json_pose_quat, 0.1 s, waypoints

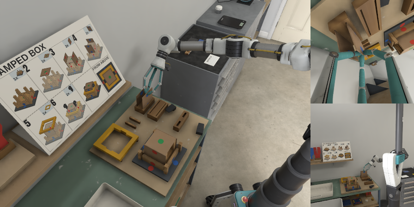R 701 -443 138, 40 59 -71, -7 79 61, 0, tips 0 -5 198, 6 4 199, -4 1 197. Base. Camera 721 468 1027, -5 -68 -73, -100 6 1
{"arm": {"position": [0.701, -0.443, 0.138], "rotation": [0.204, 0.034, 0.923, 0.325], "gripper": 0.000, "thumb": [0.000, -0.005, 0.198], "index": [0.006, 0.004, 0.199], "middle": [-0.004, 0.001, 0.197]}, "base": [0.000, 0.000, 0.000]}

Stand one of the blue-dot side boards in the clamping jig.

{"arm": {"position": [0.701, -0.443, 0.188], "rotation": [0.204, 0.035, 0.923, 0.325], "gripper": 0.042, "thumb": [0.000, 0.019, 0.187], "index": [-0.028, -0.017, 0.179], "middle": [0.024, -0.014, 0.182]}}
